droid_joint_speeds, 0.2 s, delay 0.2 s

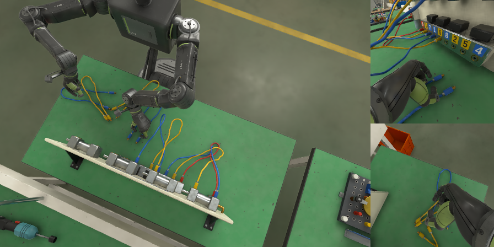R joints 93 50 -85 117 -104 93 -11, 484 -177 999, 39 52 -76, 1 -83 -56, 14, tips 17 26 107, 18 68 108, 6 44 74, -10 41 66, -21 39 59. L joints 98 21 -123 106 -128 89 -1, 527 138 871, 48 -14 -87, -28 -96 0, 15, tips 17 -26 106, 17 -68 107, 6 -44 74, -10 -40 66, -22 -39 60. Torso joints 399. Base. Camera 653 462 2110, -22 -9 -97, -39 92 0

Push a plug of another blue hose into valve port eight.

[0.00, 0.00, 0.00, 0.00, 0.00, 0.00, 0.00, 0.85, 0.000, 0.000, 0.000, 0.000, 0.000, 0.000, 0.000, 0.000, 0.000, 0.000, 0.000, 0.000, 0.000, 0.000, 0.000, -0.05, -0.05, 0.07, -0.42, 0.31, -0.02, -0.27, 0.85, 0.000, 0.000, 0.000, 0.000, 0.000, 0.000, 0.000, 0.000, 0.000, 0.000, 0.000, 0.000, 0.000, 0.000, 0.000, 0.000, 0.000, 0.000, 0.00]
